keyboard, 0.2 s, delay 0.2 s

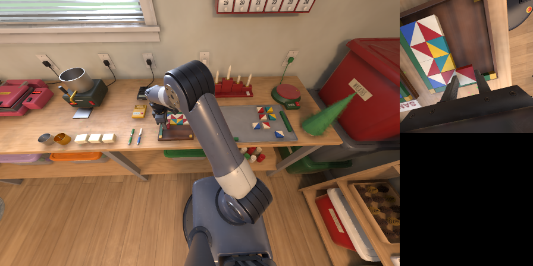R -201 632 466, -1 100 1, 4 1 -100, 39. Base. Camera 687, 0 84 54, 100 0 0

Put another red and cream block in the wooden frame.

> f7 e1 x3
